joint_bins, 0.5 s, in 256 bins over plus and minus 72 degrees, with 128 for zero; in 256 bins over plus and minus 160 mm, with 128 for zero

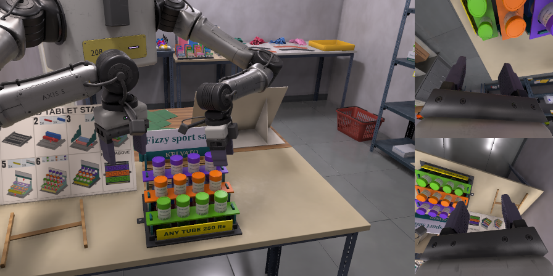R joints 62 47 -65 122 76 -102 73, 433 -200 360, 0 0 -100, -7 -100 0, 60. L joints 60 31 -84 113 53 -94 109, 442 100 245, 15 9 -98, -48 88 0, 61. Torso joints 532. Base. Camera 1012 -526 695, -65 64 -42, 70 72 2

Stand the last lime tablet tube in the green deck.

128 128 128 128 128 128 128 163 133 128 133 133 136 119 130 254 128 128 128 128
